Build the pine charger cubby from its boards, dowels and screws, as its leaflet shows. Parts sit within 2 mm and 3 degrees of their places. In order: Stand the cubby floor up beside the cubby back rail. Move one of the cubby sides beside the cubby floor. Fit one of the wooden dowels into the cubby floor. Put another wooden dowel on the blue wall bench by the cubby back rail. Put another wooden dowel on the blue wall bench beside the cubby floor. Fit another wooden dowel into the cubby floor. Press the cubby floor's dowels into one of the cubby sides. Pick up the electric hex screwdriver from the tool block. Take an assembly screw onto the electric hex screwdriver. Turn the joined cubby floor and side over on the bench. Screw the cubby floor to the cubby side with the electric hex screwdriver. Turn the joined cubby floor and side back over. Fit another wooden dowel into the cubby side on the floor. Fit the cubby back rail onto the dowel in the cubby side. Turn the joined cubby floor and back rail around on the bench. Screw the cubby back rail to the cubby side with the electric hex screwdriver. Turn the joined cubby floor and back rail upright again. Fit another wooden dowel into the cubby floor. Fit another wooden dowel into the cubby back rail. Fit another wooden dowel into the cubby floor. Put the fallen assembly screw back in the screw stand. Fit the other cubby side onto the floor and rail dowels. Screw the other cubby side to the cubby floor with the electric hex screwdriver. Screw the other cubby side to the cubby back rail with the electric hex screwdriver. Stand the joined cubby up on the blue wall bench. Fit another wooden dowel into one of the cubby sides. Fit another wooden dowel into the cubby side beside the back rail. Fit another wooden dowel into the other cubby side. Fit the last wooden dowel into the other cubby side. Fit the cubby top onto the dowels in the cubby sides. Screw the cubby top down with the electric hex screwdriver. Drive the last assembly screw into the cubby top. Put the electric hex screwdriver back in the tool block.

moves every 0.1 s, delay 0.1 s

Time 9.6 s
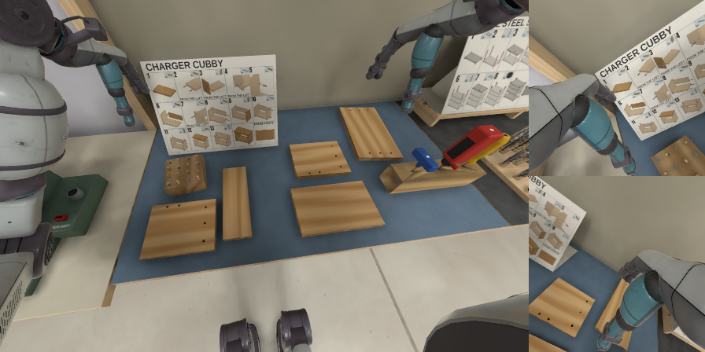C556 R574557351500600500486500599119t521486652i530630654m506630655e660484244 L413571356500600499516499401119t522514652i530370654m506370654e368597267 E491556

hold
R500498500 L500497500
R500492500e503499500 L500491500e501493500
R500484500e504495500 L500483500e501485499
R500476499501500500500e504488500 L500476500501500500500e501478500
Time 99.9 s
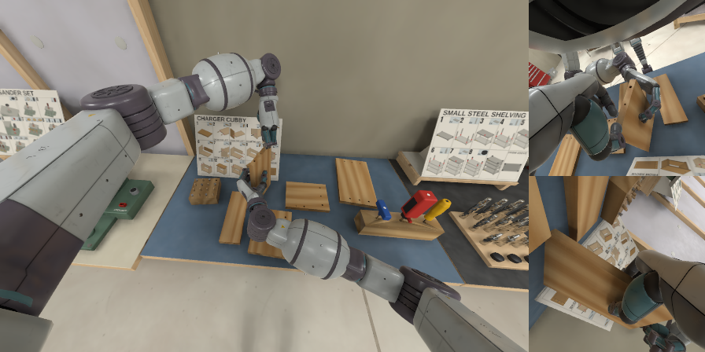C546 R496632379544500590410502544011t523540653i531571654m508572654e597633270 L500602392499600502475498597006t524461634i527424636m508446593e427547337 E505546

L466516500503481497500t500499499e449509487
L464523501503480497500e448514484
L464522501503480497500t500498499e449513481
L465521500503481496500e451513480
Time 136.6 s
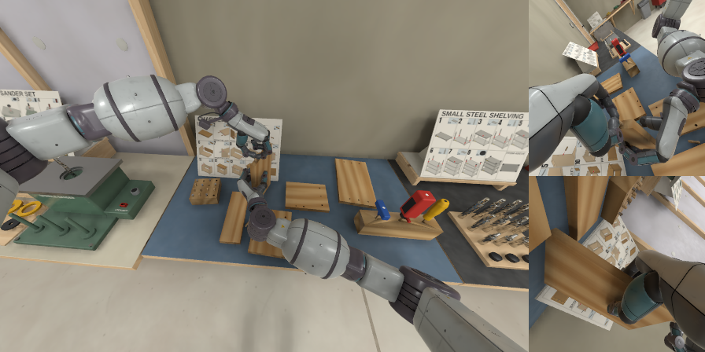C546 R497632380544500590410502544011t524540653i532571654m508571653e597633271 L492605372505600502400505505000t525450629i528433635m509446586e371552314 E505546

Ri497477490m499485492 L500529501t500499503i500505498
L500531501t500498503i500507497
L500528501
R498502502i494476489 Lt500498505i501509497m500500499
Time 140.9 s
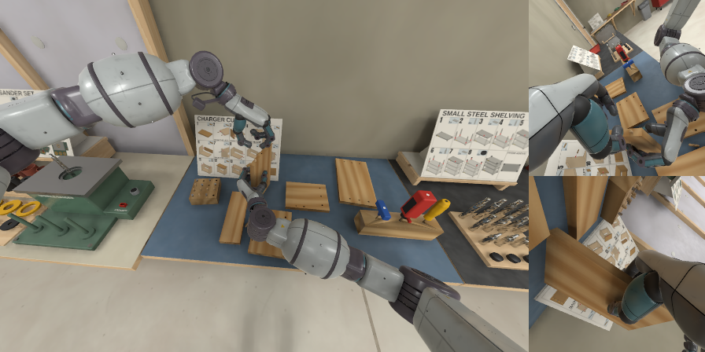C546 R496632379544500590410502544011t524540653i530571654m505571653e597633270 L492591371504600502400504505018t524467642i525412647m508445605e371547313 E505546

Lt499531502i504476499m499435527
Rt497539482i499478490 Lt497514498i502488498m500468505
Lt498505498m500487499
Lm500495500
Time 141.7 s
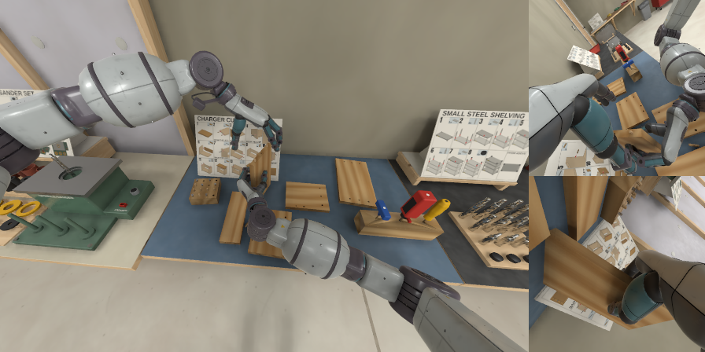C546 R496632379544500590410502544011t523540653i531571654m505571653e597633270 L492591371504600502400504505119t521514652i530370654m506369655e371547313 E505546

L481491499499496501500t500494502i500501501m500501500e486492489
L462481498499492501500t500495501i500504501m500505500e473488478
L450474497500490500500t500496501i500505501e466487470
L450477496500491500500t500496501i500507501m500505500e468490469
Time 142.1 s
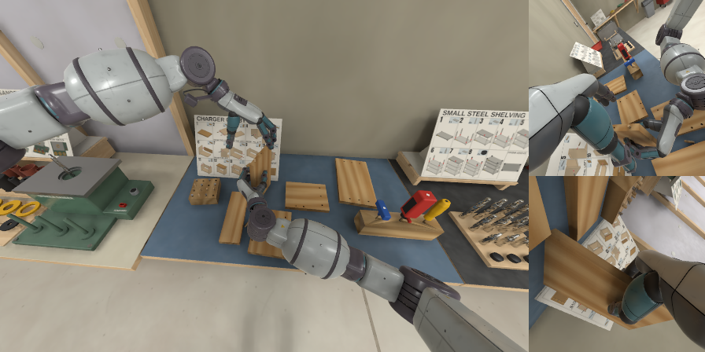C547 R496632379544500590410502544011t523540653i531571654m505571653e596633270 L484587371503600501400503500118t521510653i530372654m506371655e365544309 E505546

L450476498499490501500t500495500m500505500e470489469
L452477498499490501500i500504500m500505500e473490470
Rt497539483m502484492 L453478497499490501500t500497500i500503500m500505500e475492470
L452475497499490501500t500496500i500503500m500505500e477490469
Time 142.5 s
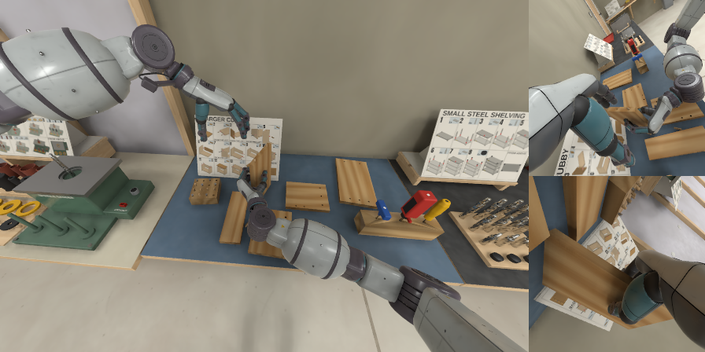C546 R496631379544500590410502544011t523539653i531571654m505571653e597633270 L464578370503600501401503486105t522504654i529380655m506378655e353540296 E505546

L451476497499490501500t500496500i500503500m500505500
Rm500485493 L452476498499490501500i500503500m500505500
L452479497499491501500t500497500i500503500m500505500
L452476498499491501500t500496500i500503500m500505500
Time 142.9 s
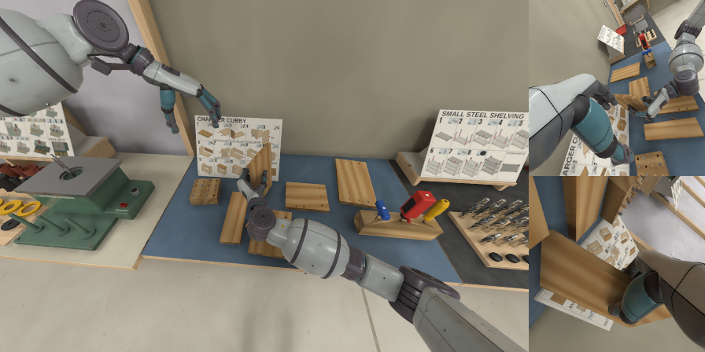C546 R496632380544500590410502544012t522539653i531571654m507572653e597633270 L444569369502600501404502472096t522500653i529384655m506384655e344538284 E505546

L452477498499490502500i500503500m500505500
L455478498499490502500t500496500i500503500m500505500e488493477
L471486498t500496500i501503500m500505500e492494484
Li501503500m500505500
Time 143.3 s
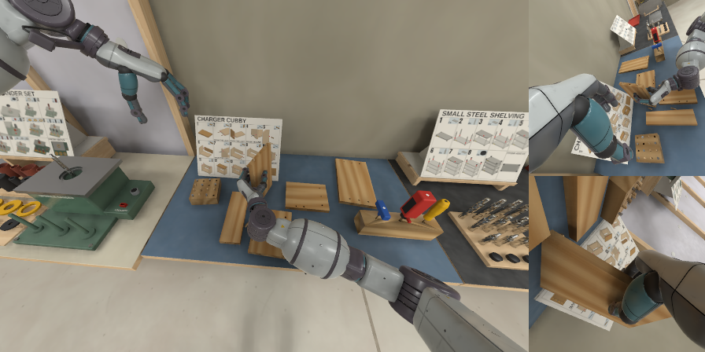C546 R496632379544500590410502544012t522540653i531571654m506572653e597633270 L425559368500600500409500459087t522496653i529387655m506390655e338536273 E505546

L500500501t500496500i500503500m500505500
Lt500496500i500503500m500505500
Li500503500m500505500
R500495500 Lt500496500i500503500m500505500
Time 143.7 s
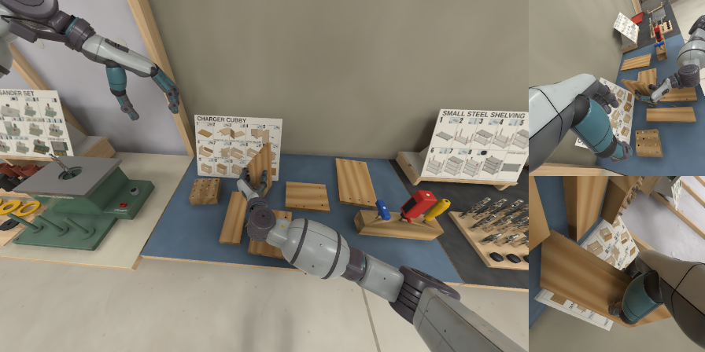C546 R496632379544500590410502544012t522540653i531571654m506572654e597633270 L422557368500600500409500458078t522492653i530391655m506396655e337535271 E505546

R500482499 Lt500496500i500503500m500505500
R500468499 Li500503500m500505500
R500460500e503488515 Lt500496500i500504500m500505500
R501463500e503487515 Lt500496500i500504500m500505500
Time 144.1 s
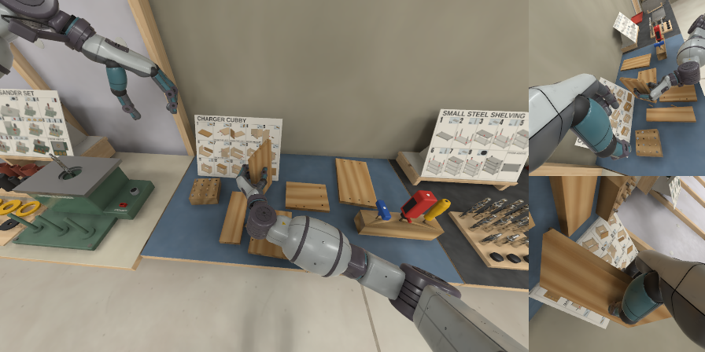C546 R496625379544500590410502544012t522540653i531571654m506572654e597632272 L422557368500600500409500458069t522488653i530395655m506402655e337535272 E505546

R500476500 Lt500496500i500504500m500505500
Rt506538484m501482491 Lt500496500i500504500m500505500
Lt500496500i500505500m500505500
Lt500496500i500505500m500505500
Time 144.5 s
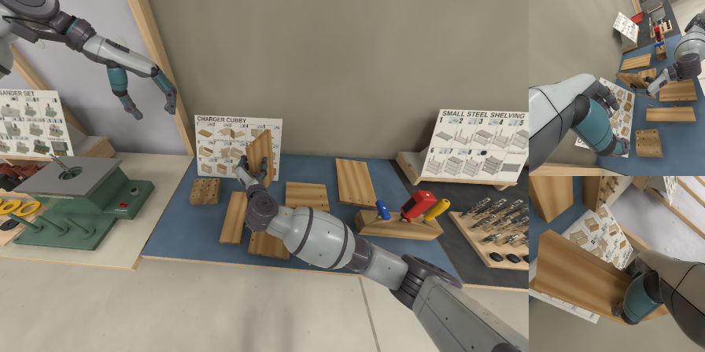C546 R496616379544500590410502544011t515541652i532570654m506574654e598629276 L422558368500600500409500458059t522483653i530399655m506408655e337535272 E505546

Rt507538484 Lt500496500i500505500m500505500
Lt500496500i500506500m500505500 B493498500
Lt500495500i500506500m500505500 B481494500
Rt508538484 Lt500495500i500506500m500505500 B467489500
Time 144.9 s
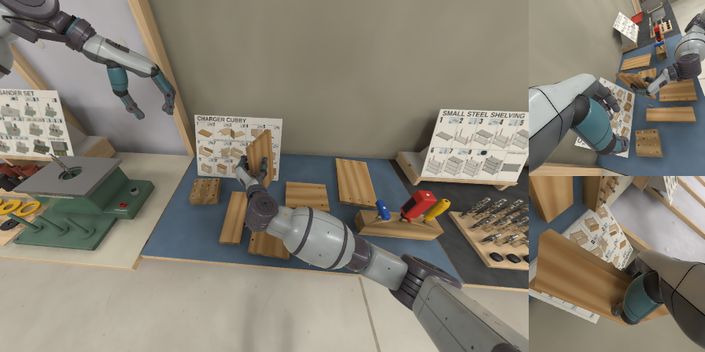C547 R496616379544500590410502544011t516540652i532571654m507573654e598629275 L422558368500600500409500458048t522479653i530406655m506414655e337534271 E505546

Lt500495500i500506500m500505500 B454485500
Lt500495500i500507500m500505500 B445481500
Rt509538484i497478490 Lt500495500i500507500m500505500 B440480500
Lt499495500i500507500m500505500 B441480499
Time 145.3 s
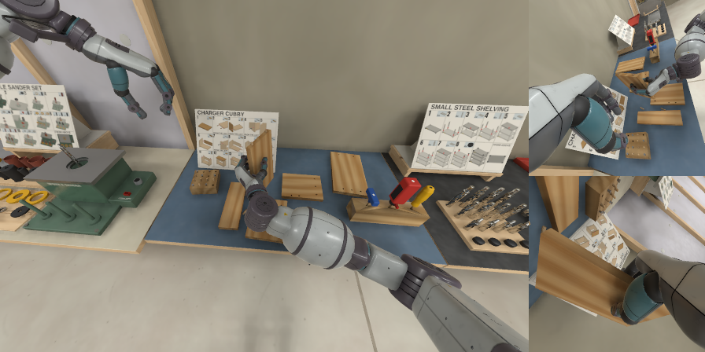C547 R496616379544500590410502544011t517540652i532571654m507573654e598629276 L422558368500600499409500458035t522473654i530414655m506421655e337535271 E505546

R500500501 Lt499495500i500507500m500505500 B446483499
Rt510539483i500479491 Lt500494500i500507500m500505500 B456485500
Lt500494500i500507500m500505500 B468489500
Lt500494500i500507500m500505500 B482494500
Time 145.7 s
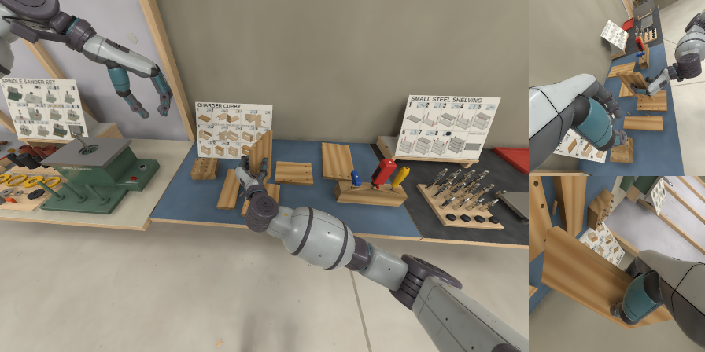C546 R496615380544500590410502544011t518540653i528571654m507572654e598629277 L422557368500600500409500458022t521467654i530422655m506427655e337535273 E505546

Lt500494500i500507500m500506500
Lt500494500i500507500m500506500
Lt500494499i500507499
Lt500494499
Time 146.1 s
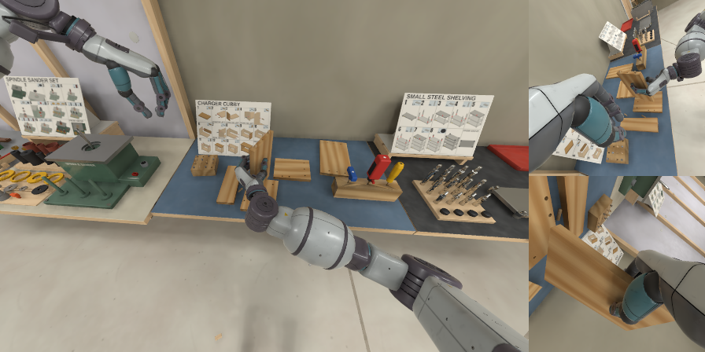C546 R496615379544500590410502544011t520540653i528572654m507571654e598629276 L422557368500600500409500458007t522460654i530431655m506433655e337535272 E505546

Lt500494500
hold
Lt500496500
Lt500497500
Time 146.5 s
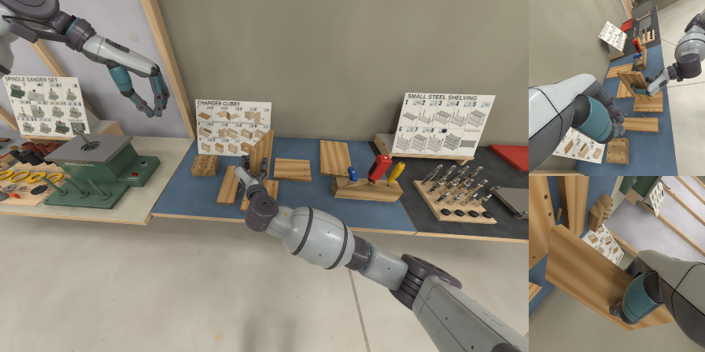C546 R496615379544500590410502544011t520540653i528572654m507571654e598629277 L422557368500600500409500458000t522453653i530435654m506436655e337535272 E505546

Lt501490497i500506498m500503498
Lt502478491i499515494m500508496
R500499499501500499500 Lt503473488i499519492m500509495
R500500500504500493500 Lt502482493i499514495m500504498
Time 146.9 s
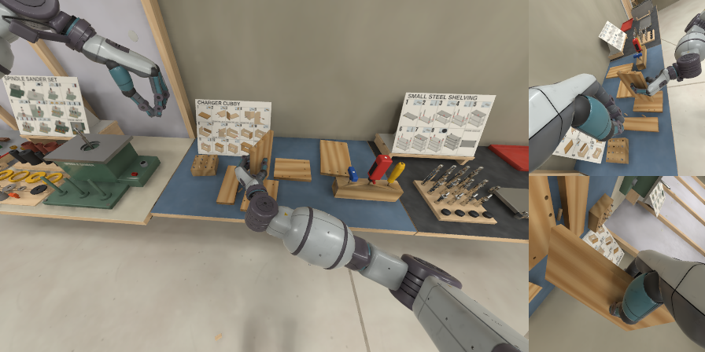C546 R496616379544500590410502544011t520540653i528572654m507571654e598629276 L422558368500600500409500458000t521449653i530436654m506438653e337535271 E505546

R500502503506500487500 Lt502491497i500508497m500501500
R501502504508500483500 Lt500498499i499503499m500498501
R501502504509500483500 Lt500501499i500501499m500497501
R501503503509499482500
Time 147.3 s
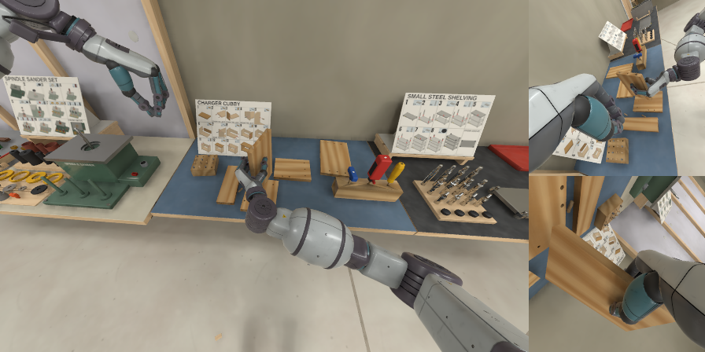C546 R496616380543487589411512544011t520540653i528572654m507571653e599627277 L422558368500600500409500458000t521449652i530436655m506439653e337535272 E505546

R501502504508499482500e507490508 Li500501500
R501501504508500483500e507489508 Lt500499500
R501502504508500483500 Li500501500
R501502504509500483500 Lt501492498i500505498m500502499
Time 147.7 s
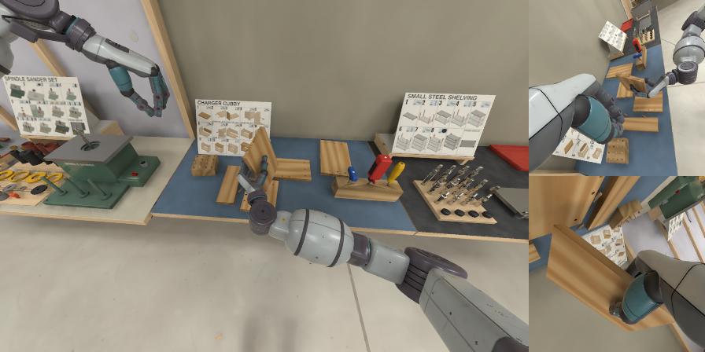C546 R497616382536466587416529546011t520540653i528572654m507571653e601624280 L422557368500600500409500458000t521451652i530436655m506437654e337535272 E505546

R502502504509500483500 Lt503477491i499515493m501507497
R502501504508499483500 Lt504473488i499518491m501509496
R503500505508499482500 Lt503481492i499512494m501505497
R502501505509500482500t508539483m500485492e507488507 Lt502490496i497505498m500502499
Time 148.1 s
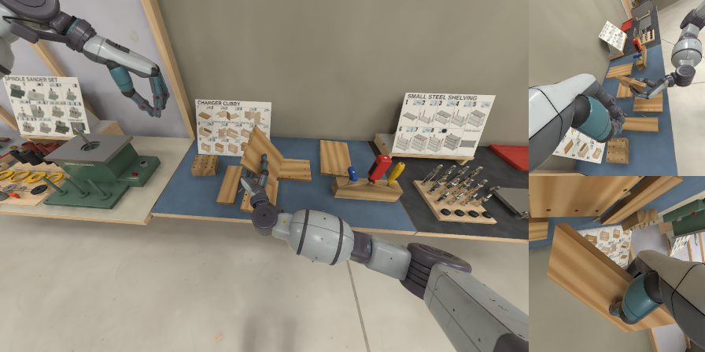C546 R497616383525448582424542550011t521540653i528573654m507571653e603621281 L422558368500600500409500458000t520447651i533439654m506439653e337535272 E505546

R502502505509500483500e507489508 Lt500501500i495496501m499500500
R502501505508500483500e507489507 Lt500506502i498496502m499499501
R503502504508500482500e508490505 Lt501506501m500499501
R503500505509500482500e507488505 Li500498501
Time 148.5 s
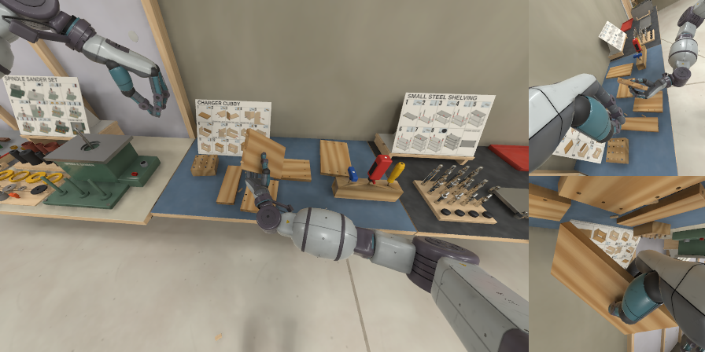C546 R497617385510435575436554555011t522540653i528573654m505570653e606616284 L422558368500600500409500458000t519446650i532438654m505437654e337535272 E505546

R502501504509499483500e507488506 Lm500499500
R502501505509499483500e507488506
R503502505508500483500e507489505 Lt502487495i499509496m500504497
R503501505508500482500e507488505 Lt504473488i498518491m501509495
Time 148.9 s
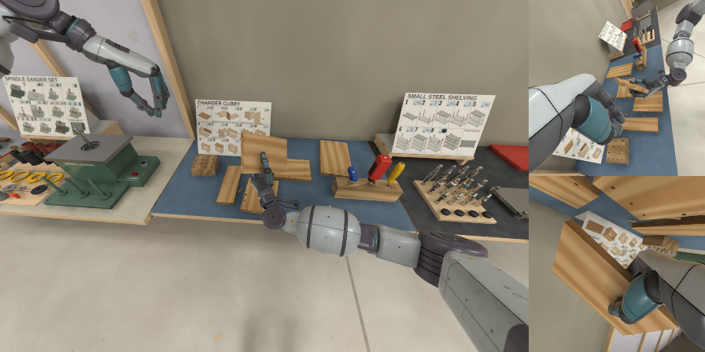C546 R497617386491426566450561562011t522540653i528573654m505570653e609612286 L422558368500600500409500458000t520451651i532436655m505436654e337535272 E505546

R502501504509500482500e507488505 Lt505466483i498523488m501512494
R502500505509500483500t505539483i501476490e507488506 Lt504475488i496516492m501508496
R503502505509500483500e507488505 Lt502488494i497507497m501506497
R503501505509499482500e507487505 Lt504495497i503505498m502504498
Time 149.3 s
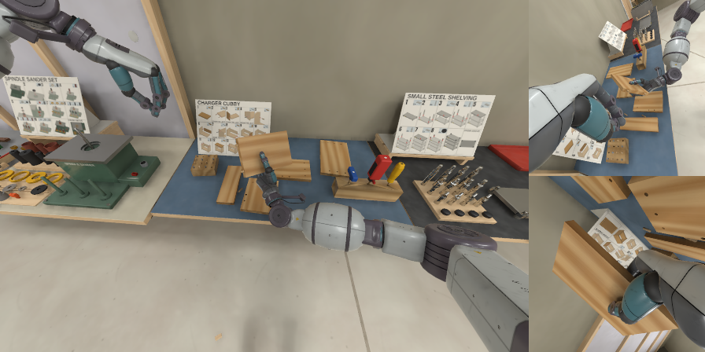C546 R497618388472423557465564569011t523540653i528574654m505570653e612607288 L422557368500600500409500458000t517440647i529441652m503437653e337535272 E505546

R503502505509499482500e507486505 Lt505501500i505501501m502502500
R503503505508500483500e506487505 Lt501509503i501495503m501500501
R502503504508500483500 Lt499512503i500492503m500498501
R502503505509500482500t504539483i500475489 Lm499498501
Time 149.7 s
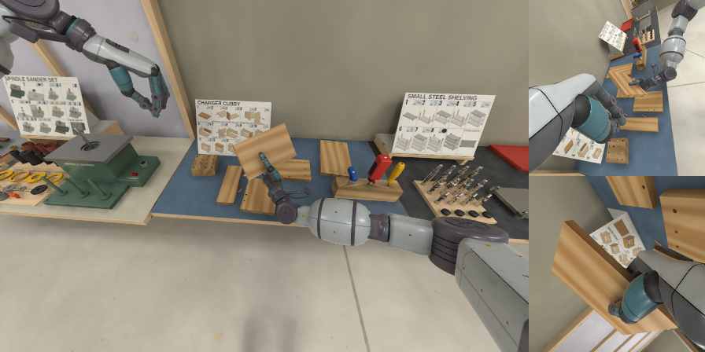C546 R498619389453426548480562576011t522540653i529573654m505570653e615602290 L422558368500600500409500458000t518442647i533441654m505437654e337535272 E505546

R502503505509500482500 Li501494502
R502504505509500483500 Li500499501
R502502505509500483500i503476490m502487493 Lt502487496i499510496m501504498
R502503505509500482500e506485506 Lt501510502i498500500m501499501
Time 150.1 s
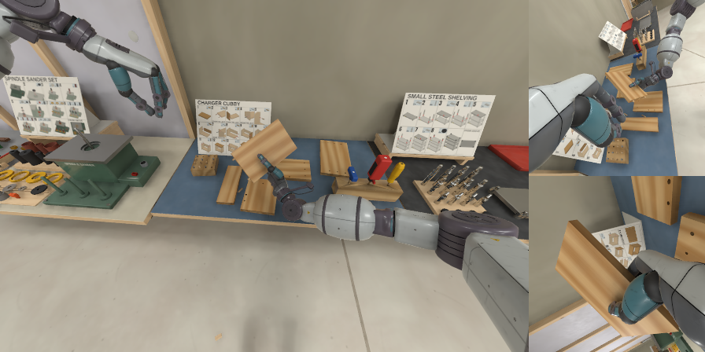C546 R498621391435435539495555583011t522540653i525574654m505569653e617598292 L422558368500600500409500458000t518452650i533433656m504435655e337535272 E505546

R502503504508499482500e506484506 Lt501507502i498498500
R502502504508499483500t503538483i501475489m500488493e505485505 Lt501508503m501499501
R502503504509500483500e504487504 Lt501502502
R502503504509500482500
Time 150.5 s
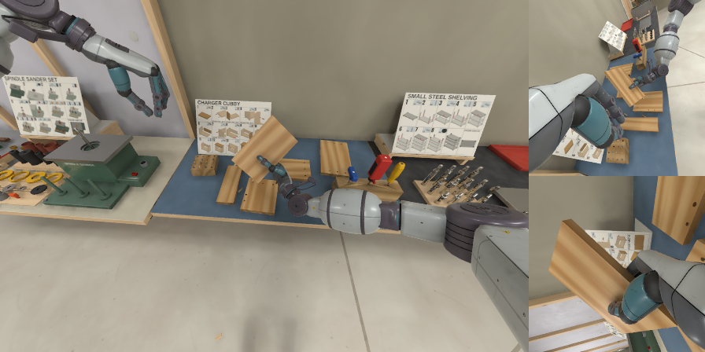C546 R498623392420449531506545589011t522540653i531573654m507570653e619592293 L422557368500600500409500458002t519457651i531435655m505434656e337535272 E505546

R501503504509500482500 Lt501499501i500501500
R501501505509500483500i494477489m500483491 Lt501497500
R501503504508499483500 Lt501496500i499501499m500501499
R501502504508499482500 Lt501496500
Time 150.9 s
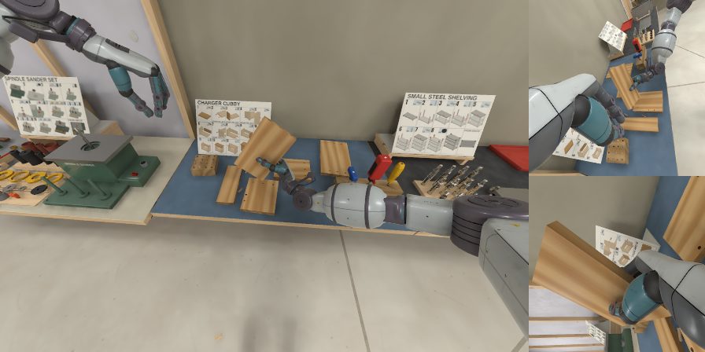C546 R499626394409466526515531594011t521540653i535570654m507573654e620587295 L422558368500600500409500458001t520456653i531435655m505435655e337535272 E505546

R500503503509500482500t506539483m499484492 Lt501496500i499500499
R500503503509500483500e502486505 Lt501497501
R501505504508500483500 Lt501497501
R500511504507500486500 Lt501495499i500503499m501502499
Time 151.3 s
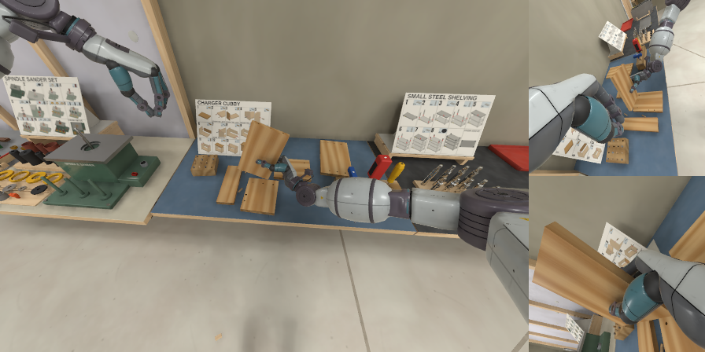C546 R499628395403487522520515597011t520540653i535570654m506573654e622582296 L422558368500600500409500458000t520452653i530435654m505436654e337535272 E505546

R500517502505500490500t508539483i494477489m501483491 Lt503480492i499514495m501507497
R500514500 Lt505469485i499522490m501510494
Rt509539483i492476488 Lt504473487i499520491m500508495
Ri489476488 Lt503481492i500515494m500504498
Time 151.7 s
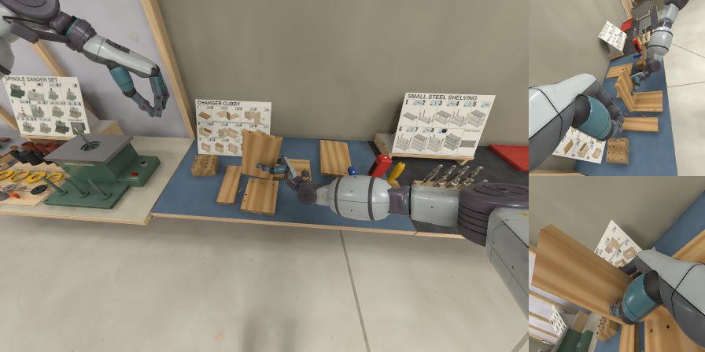C546 R499634396402500521521505598011t519539653i540567653m506573653e621581297 L422558368500600500409500458000t520447652i529436654m506439653e337535272 E505546

Rt512541483i490478489 Lt503489495i503510496m500501499
Ri494478489m501484492 Lt503496498i505504499m500499501
Rt513541482i497479490 Lt501503500i501500500m500497502
L509500507502503500500
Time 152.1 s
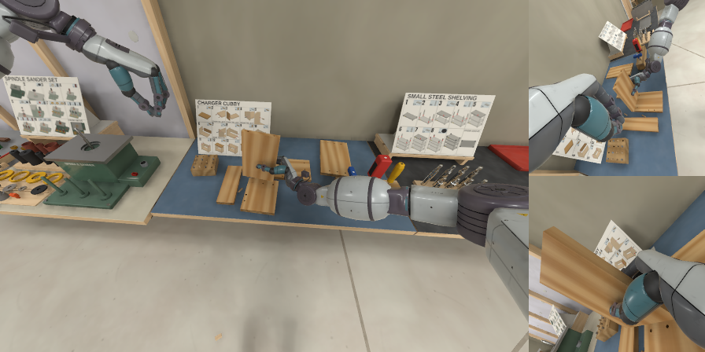C546 R499634396402500521521505598011t519539653i533570654m506571652e621582298 L422558368500600500409500458000t520448652i530436654m505439653e337535272 E505546

Ri495478489m500486493 L524500520505509500500i500499500m500498501
R500500500i501481492 L537500531508514500500
Rt507541482i504481493m500490495 L542501536509516500500t502486494i500509496m500504497
Rt504540483 L542500536509516499500t504472487i499519491m501509494e527499541
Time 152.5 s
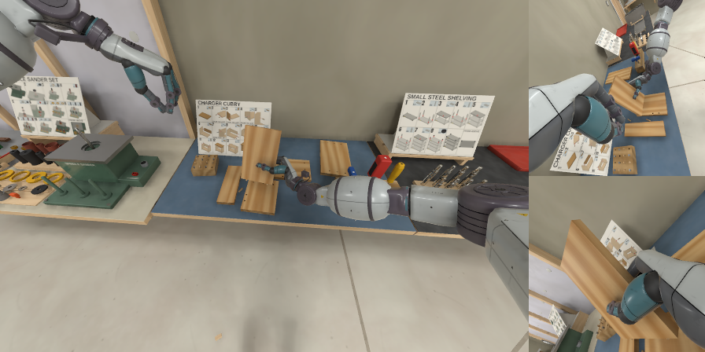C546 R499634396402500521521505598010t526540653i524573654m506567651e621582298 L430558375500600506405502468000t520451652i531435654m505436655e342535281 E505546

Rt501538483i503476490 L540501534509516499500t505468484i498521489m501511494e528499539
Rt500537484i503474489 L539503533509516499500t503479490i495513494m501507497
L539508533509516499500t501492496i495503499m501504498
Rt499537484i501473489 L538514532509515499500t502500499i499501500m501502499
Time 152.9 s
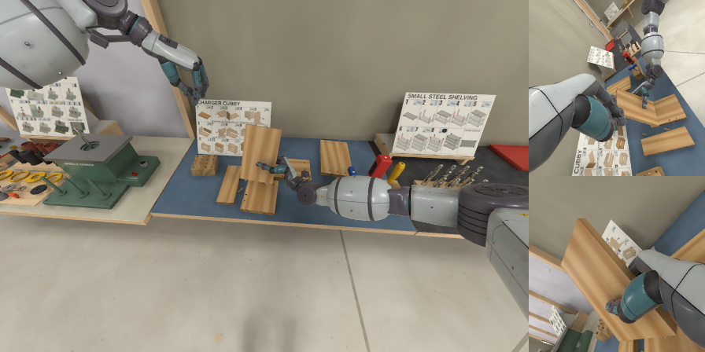C546 R499634396402500521521505598010t528542653i528575655m506568652e621581298 L447558390504598517401506491000t519439647i532442652m505438653e354535297 E505546

Rt499537483i498472488 L537521531509514500500t500507502i500497502m500500501
L534528529509513500500t499512504i500494503m500498502e528512526
L531533527508512499500t499512503i501494503e526515522
Rt500539483i493474487m501486493 L527538524507511499500m500497501e525517520
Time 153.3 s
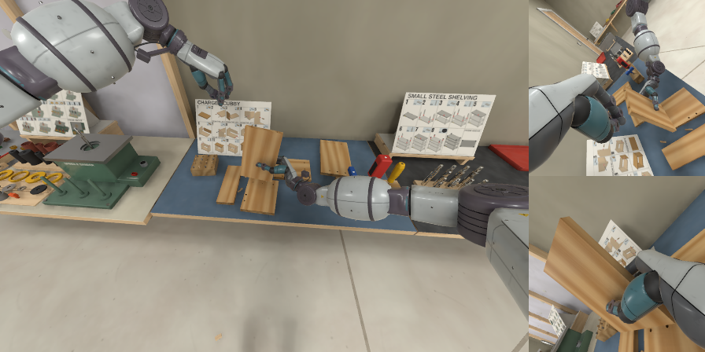C546 R499634396402500521521505598011t526539653i536571654m506571653e621581297 L463566403510596527401506513000t519441647i532440654m505438654e367540310 E505546

L526542522506510500500t499511502i502494502m499497501
L525542522506510500500
Rt504540483i497478490 L525542522506510500500t500496499i499504499m500502500
L525542522506510500500t503479493i498515494m501507497e528520516
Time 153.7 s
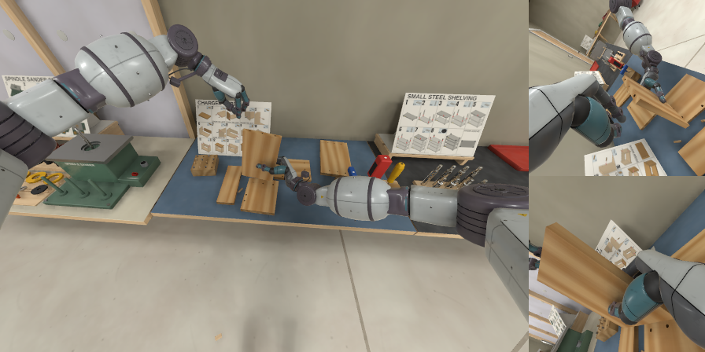C546 R499634396402500521521505598011t522539653i531570654m506571653e621582298 L474583413515593533404506529000t518452650i534434656m504435655e378548318 E505546

L525541522507509500500t506466485i497524487m502512493e529519515
L525541522507509499500t505469485i497520488m502511493e532520516
Rt505540483i495477489 L525541522506510499500t505479490i498515492m501509495e536521515
L525543522506510500500t507486494i506511496m502507497e539521515
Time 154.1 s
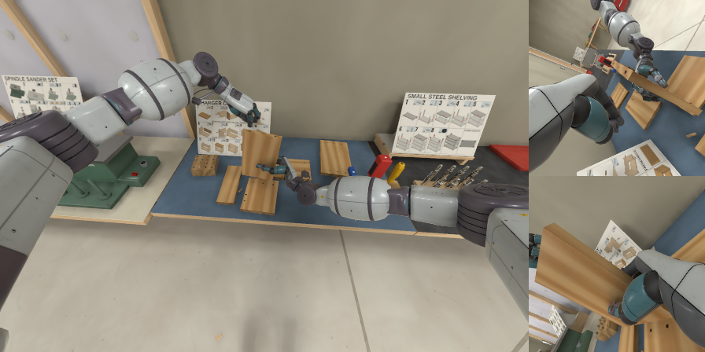C546 R499634396402500522521505598011t522539653i534570654m506571653e621582298 L484600423521590538410504542000t514442647i526439653m503436654e390557325 E505546

L525543523506509500500t506493497i506506498m502505498e541519514
Ri492476487 L520532517505507500500t505500499i507502500m502502499
L510516508t501508502i501495503m501500501
Rt507541482i493477488 L501502502502501501500t500511502i500493503m500499501
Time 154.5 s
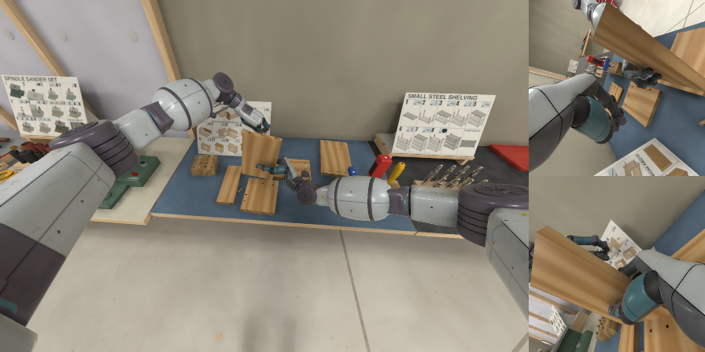C546 R499634396402500521521505598011t521538653i536568653m506572653e621581297 L495616431528587540416501554000t518442647i533441653m504436654e407564330 E505546

Rt510541483i498480491 Lt500509503
Lt500505502i499498501
R502502500501496500500 Lt503486496i498510495m501505497
R505505499501490500500 Lt505470488i496521489m502510494
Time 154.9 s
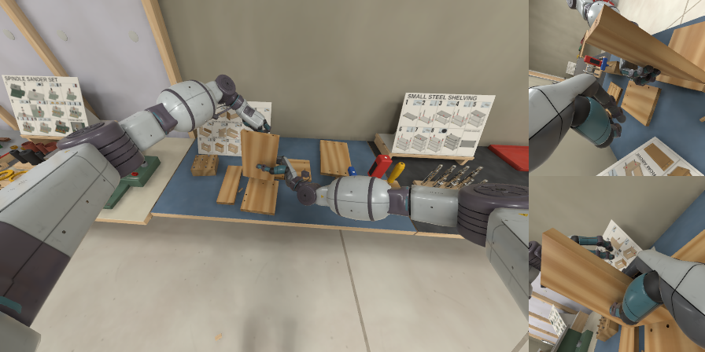C546 R499634396402500521521505598011t519539653i531570654m506571653e621582298 L495617432528587542417500555000t518452650i533434656m504435655e408565331 E505546

R506509498501488500500t510541482i498478489 Lt506466484i497524487m502512493
R503513499500492500500 Lt505476489i499517491m501508495
R500512500 Lt506484493i506514495m501506497
R500507500 Lt506491496i506509497m502503498
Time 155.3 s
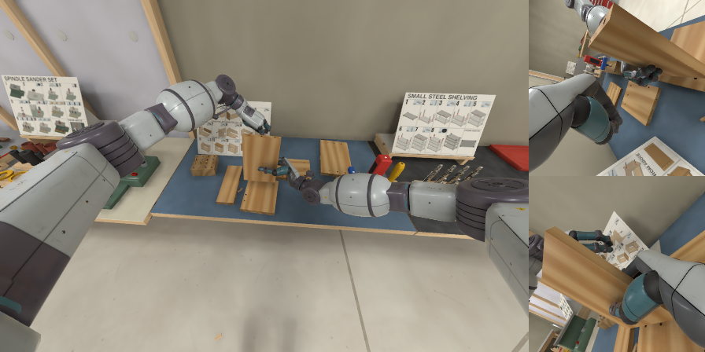C546 R500637395400500509509504600011t520539653i530571654m506571653e619579300 L495617432527587542417500555000t515444648i525437653m503437654e407564330 E505546

Lt504498499i505504499m501501500
Lt501507502i499495502m501499501
Lt500509503i499494503m500498502
R499499503500497501500 Li500495502m500499501
